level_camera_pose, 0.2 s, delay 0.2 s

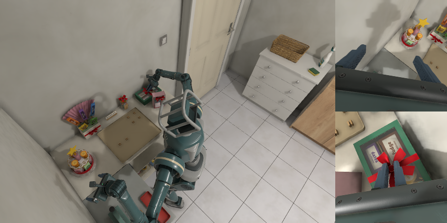R -152 1406 1312, -52 81 -28, -48 0 88, 14. L -346 1059 311, -71 67 22, 30 0 96, 110. Base. Camera 1494, 2 80 60, 100 -2 0
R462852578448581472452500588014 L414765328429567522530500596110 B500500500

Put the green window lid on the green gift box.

R462855578448581472452500588009
